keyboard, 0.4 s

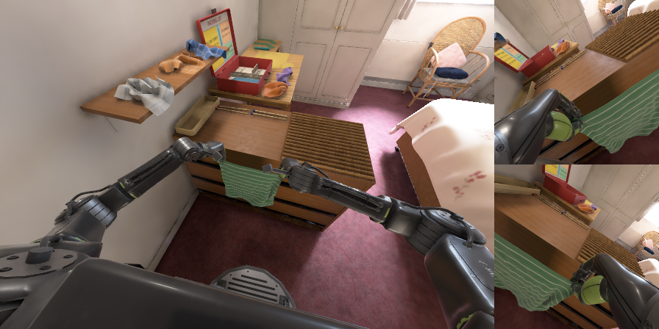R 140 554 403, -13 98 17, 22 -14 97, 0, tips 15 45 122, 21 56 125, 4 56 124, -13 52 122, -28 54 109. L -113 553 486, 17 98 9, -37 15 -92, 0, tips 14 -42 123, 21 -52 126, 4 -52 125, -13 -47 121, -28 -49 109. Base. Head 12 50. Camera 1316, 0 77 64, 100 0 0

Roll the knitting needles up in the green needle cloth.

R> f12 w40 k3 L> a1 f13 w40 k3 j2 thumb 1 -5 -2 index 0 3 -1 middle 0 1 0
